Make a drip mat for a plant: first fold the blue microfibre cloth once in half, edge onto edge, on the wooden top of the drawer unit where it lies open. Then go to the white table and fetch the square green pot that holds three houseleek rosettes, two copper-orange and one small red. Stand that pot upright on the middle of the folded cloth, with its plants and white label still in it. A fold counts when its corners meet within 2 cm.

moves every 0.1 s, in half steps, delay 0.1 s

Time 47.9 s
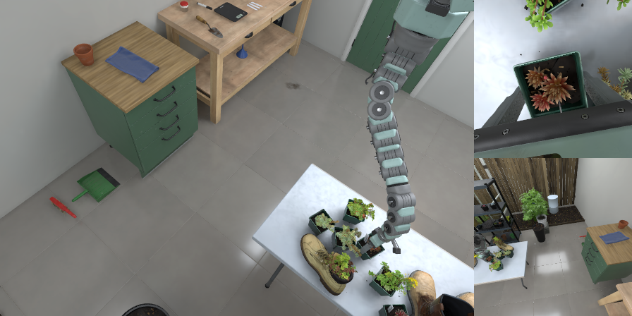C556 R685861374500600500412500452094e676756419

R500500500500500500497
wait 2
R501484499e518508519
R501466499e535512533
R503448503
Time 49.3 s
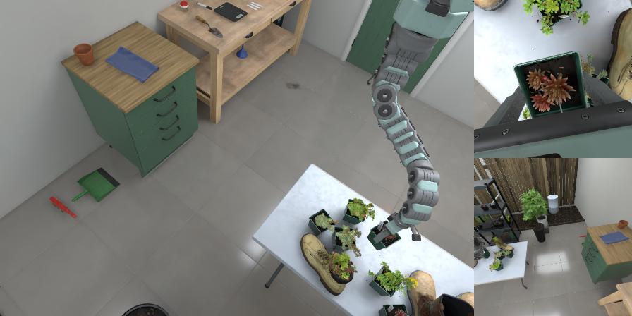C556 R685816374500600499412500452094e696741428

R501398499
R501418496
R501446496
R499472499
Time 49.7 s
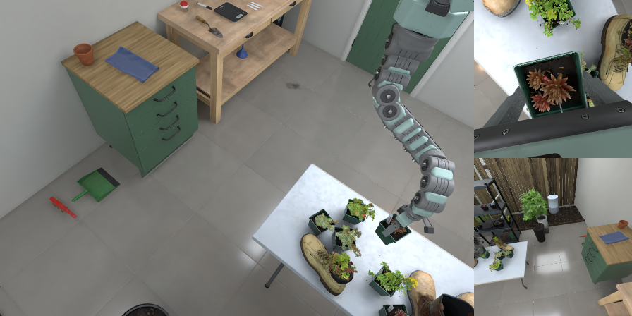C556 R685799373500600500412500452094e700732425

hold
R500498500500500500500
hold
hold
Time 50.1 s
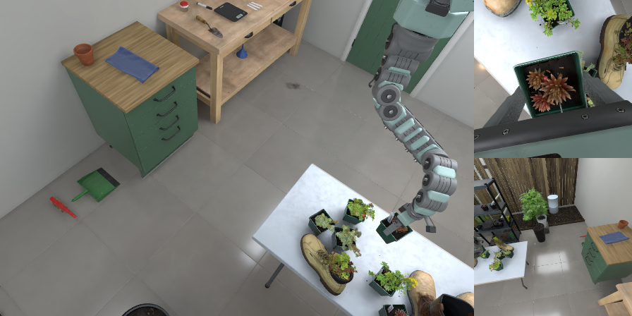C556 R685798374500600500412500452094e700732425

B500499499
B501496498
B501491496
B501486494
R500498500 B501482491
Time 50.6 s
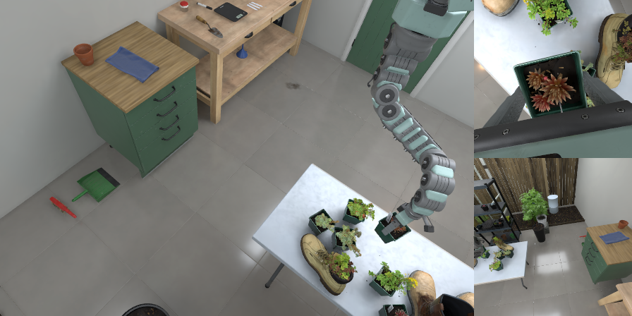C556 R681798375500600500412500453094e695732426

B502478489
B503473487
B503469485
B503465483
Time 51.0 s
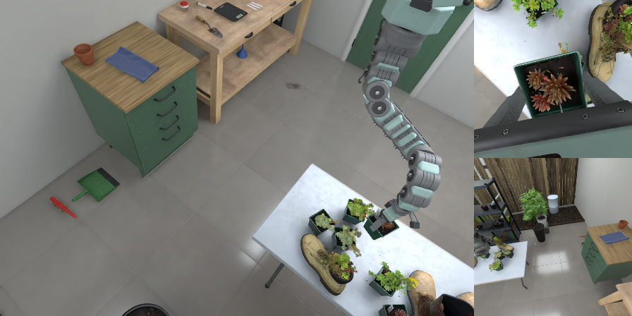C556 R667798379500600500410500456094e681732430

B503461481
B503457479
B503453477
B504450475
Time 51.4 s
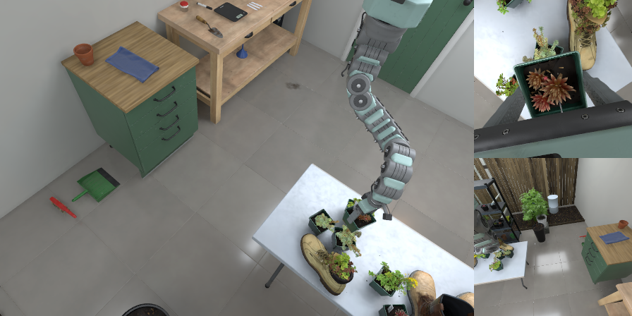C556 R642798387500600500408500462094e658732438

B504447474
B504443473
B504440471
B504438469
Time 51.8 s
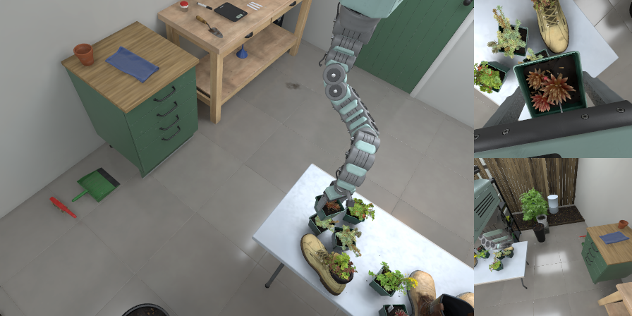C556 R609798401500600500405500469094e629732451

B504436468
B505433468
B505431467
B504429465
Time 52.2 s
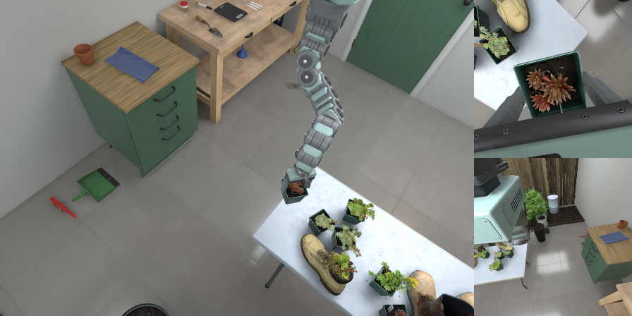C556 R572798421500600500402500479094e596732469

B504428464
B505427464
B505427464
B505426464
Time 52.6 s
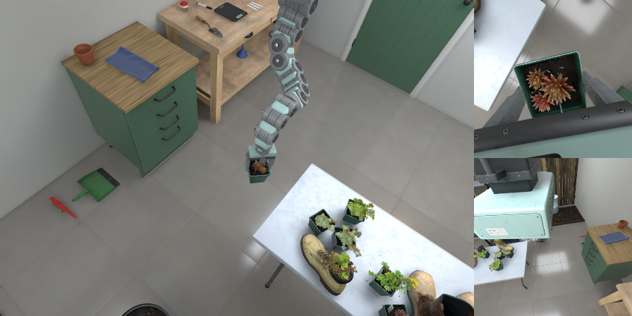C556 R532798447500600500401500490094e561732493

B505425464
B505425464
B504425464
B504426464
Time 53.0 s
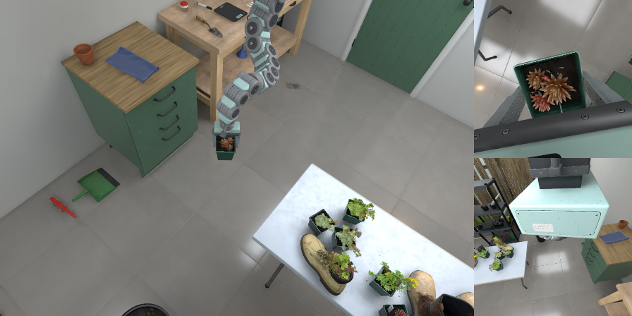C556 R495798479500600500400500501094e529732521

B505427464
B505428465
B505430465
B504431466
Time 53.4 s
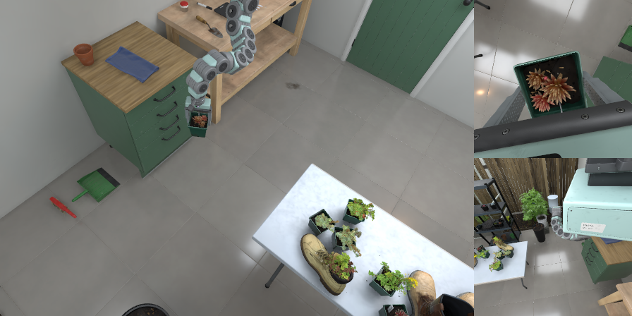C556 R463798513500600500401500511094e501732551

B504433467
B504435469
B505438470
B504440471
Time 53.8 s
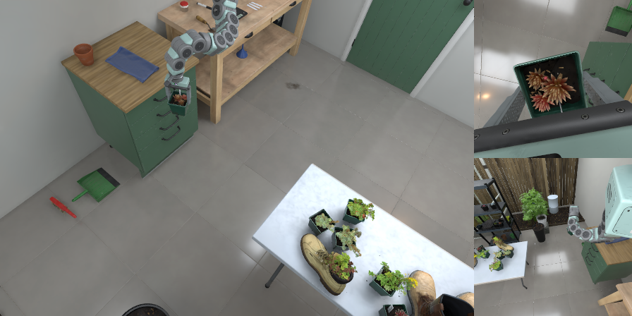C556 R437798548500600500402500521094e479732581

B504443472
B504446474
B504450475
B503454477
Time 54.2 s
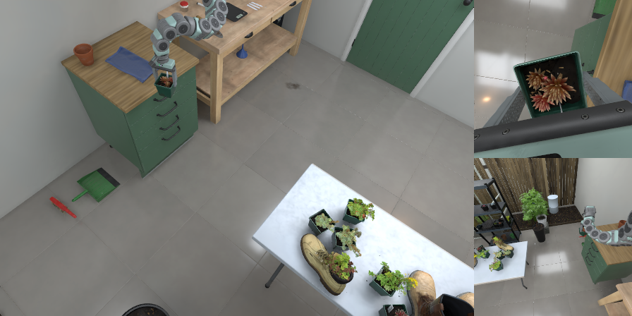C556 R417798579500600500404500529094e462732607

B503457479
B503460481
B503464483
B503469485
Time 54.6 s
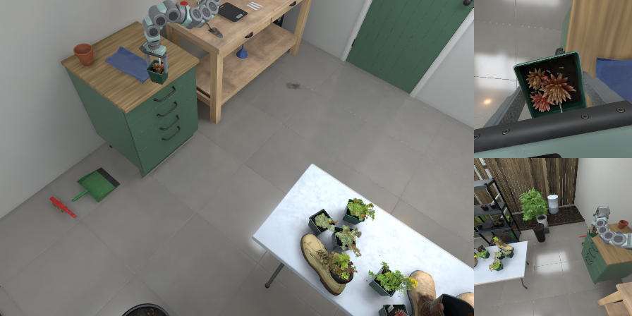C556 R404798603500600500406500535094e452732628

B503474486
B502478488
B501482491
B501486494
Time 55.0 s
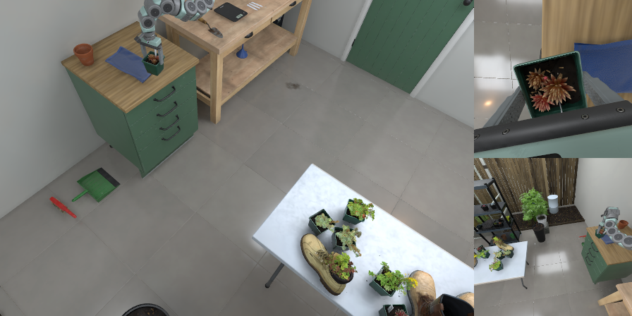C556 R397798618500600500408500539094e446732640

B501491496
B501495498
hold
hold
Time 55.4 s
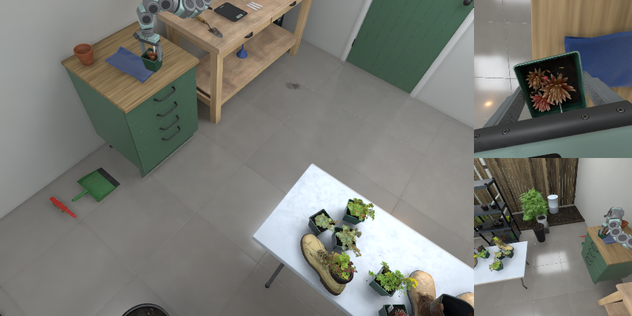C556 R395798622500600500408500540094e445732643

hold
hold
R497498500
R485502511500502500500
R467506522500506500500
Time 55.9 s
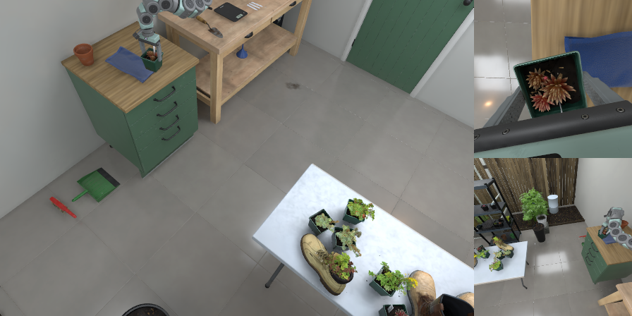C556 R395798622500600500408500540094e444732643

R441510539500508500500
R421512550500512500500
R407514562500514500500
R406518564500514500500
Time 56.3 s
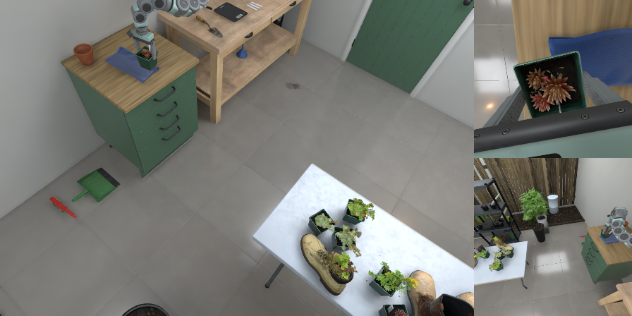C556 R382801631500600501411500546094e430734651

R406518564500514500500
R407518562499514501500
R415520553499512501500e418478572
R433528542497510500500e432482568
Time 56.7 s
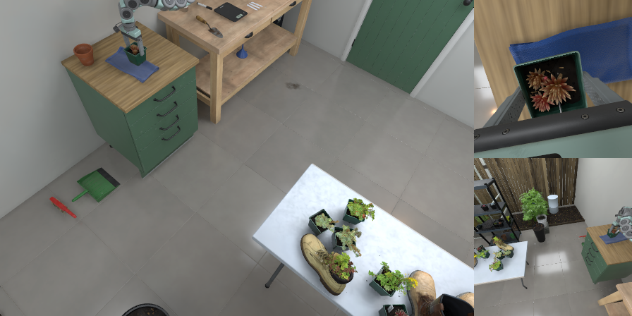C556 R362805644500600501417500555094e411733664

R459538528497506500500e453500550
R478546513
R494542500
R499532499
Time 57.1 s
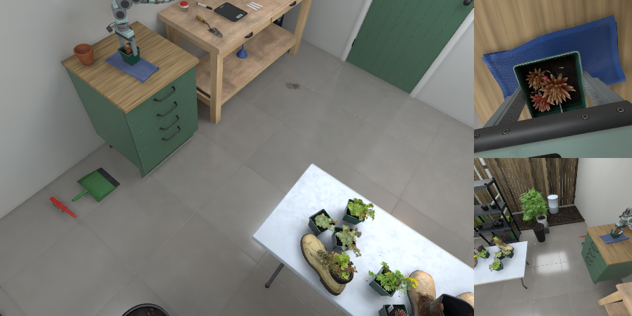C556 R354814650501600500419500558094e404735672

R504522496
R501516496
R500510497
hold
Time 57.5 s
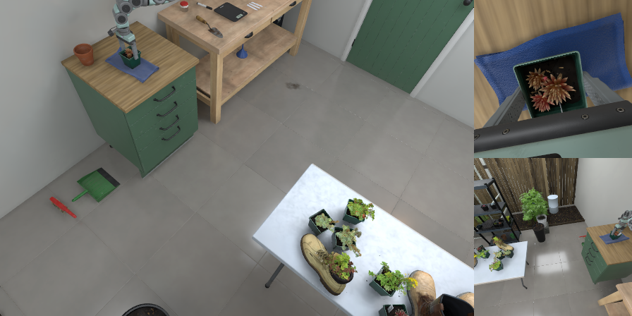C556 R355819650500600500419500558094e404736672

R500502500
hold
hold
R500504500500500500517
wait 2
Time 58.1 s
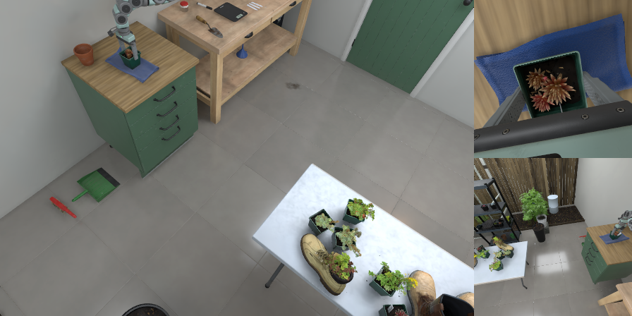C556 R355819649501600500419501558094e403736672

R500504503
hold
hold
R500490500
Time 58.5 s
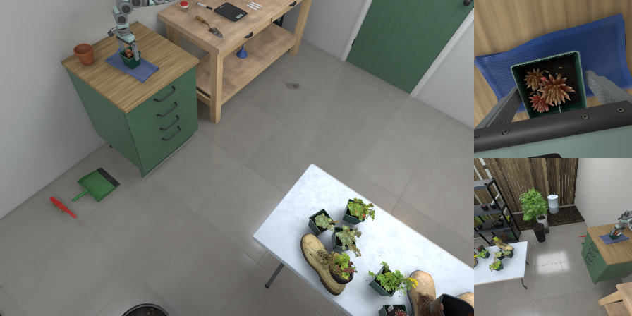C556 R355819650501600500419501558110e404737672

R500474500
R499456499
R500442497
R506426502
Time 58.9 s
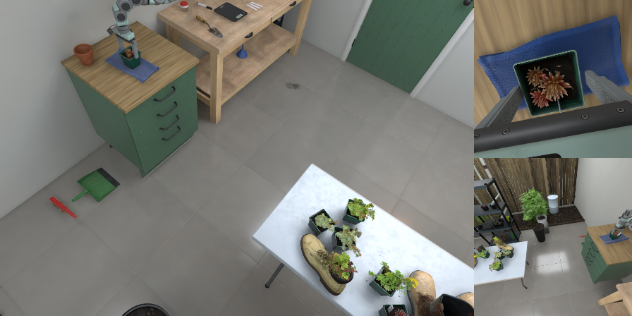C556 R354813650500600499419500558110e405734670

R508406512501500501500
R524418537e537466476
R545452561
R562488587
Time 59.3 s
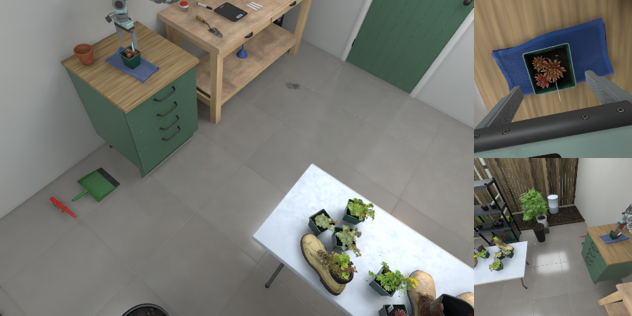C556 R358796654499600499419500558110e414728665

R569500593
R562502587
R547500565
R530502542
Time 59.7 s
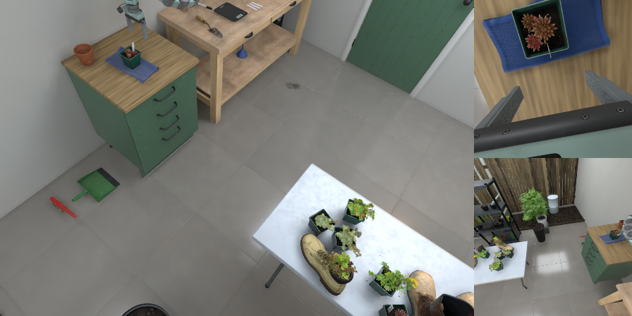C556 R371795672499600498419500558110e425729664

R513500519
hold
R499500501501500499500
R499500501
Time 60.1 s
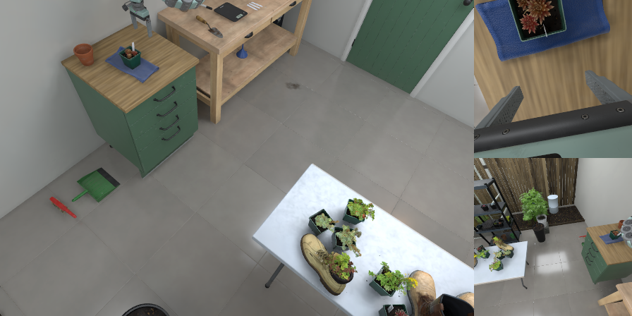C556 R374796676500600500419500558110e426729664

hold
hold
hold
hold
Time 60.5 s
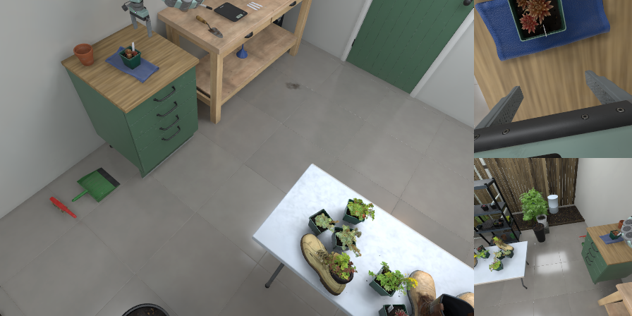C556 R374796676500600500419500558110e426729664

hold
hold
hold
hold
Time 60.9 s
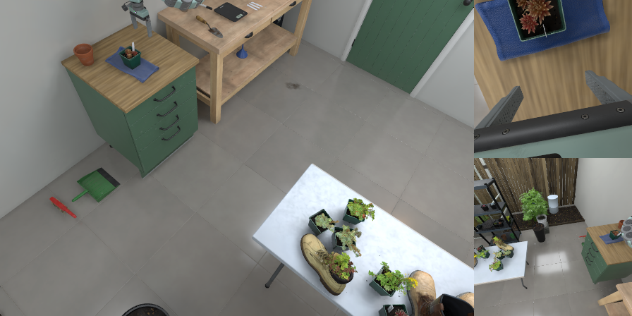C556 R374796676500600500419500558110e426729664

hold
hold
hold
hold
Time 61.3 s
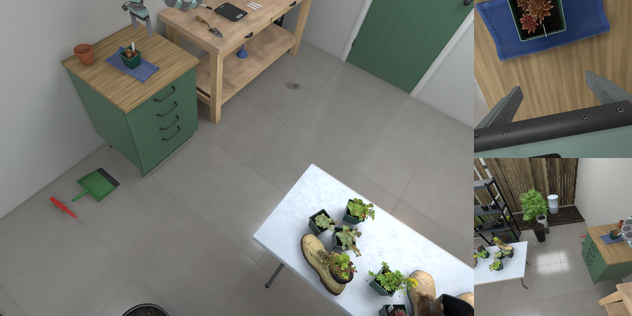C556 R374796676500600500419500558110e426729664

done
